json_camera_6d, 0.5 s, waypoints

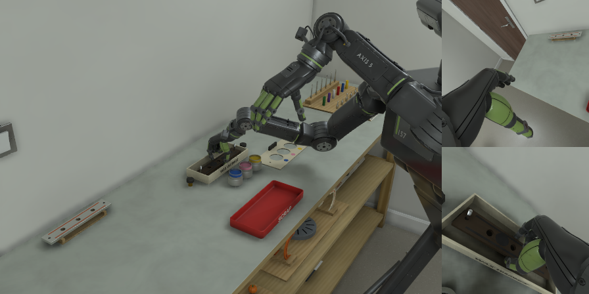R -8 50 1771, 0 88 47, -82 -27 51, 23, tips 15 20 124, 16 74 125, 6 44 67, -9 40 59, -21 40 53. L 130 -61 1065, 0 89 46, 95 -14 28, 96, tips 15 12 123, 21 -106 124, 4 -106 125, -13 -107 122, -28 -104 102. Base. Camera 885, 0 -89 -46
{"right": {"position": [-0.008, 0.050, 1.771], "rotation": [-0.575, 0.387, -0.720, -0.818, -0.275, 0.505], "gripper": 0.023, "thumb": [0.015, 0.020, 0.124], "index": [0.016, 0.074, 0.125], "middle": [0.006, 0.044, 0.067], "ring": [-0.009, 0.040, 0.059], "little": [-0.021, 0.040, 0.053]}, "left": {"position": [0.130, -0.061, 1.065], "rotation": [-0.313, -0.436, 0.844, 0.950, -0.143, 0.278], "gripper": 0.096, "thumb": [0.015, 0.012, 0.123], "index": [0.021, -0.106, 0.124], "middle": [0.004, -0.106, 0.125], "ring": [-0.013, -0.107, 0.122], "little": [-0.028, -0.104, 0.102]}, "base": [0.000, 0.000, 0.000]}

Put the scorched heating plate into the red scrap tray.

{"right": {"position": [-0.008, 0.028, 1.760], "rotation": [-0.574, 0.386, -0.722, -0.819, -0.266, 0.509], "gripper": 0.008, "thumb": [0.016, 0.038, 0.120], "index": [0.018, 0.056, 0.121], "middle": [0.006, 0.044, 0.063], "ring": [-0.010, 0.042, 0.056], "little": [-0.021, 0.041, 0.051]}, "left": {"position": [0.130, -0.061, 1.066], "rotation": [-0.313, -0.437, 0.843, 0.950, -0.143, 0.279], "gripper": 0.096, "thumb": [0.015, 0.012, 0.123], "index": [0.021, -0.106, 0.124], "middle": [0.004, -0.106, 0.125], "ring": [-0.013, -0.107, 0.122], "little": [-0.028, -0.104, 0.102]}, "base": [0.000, 0.000, 0.000]}
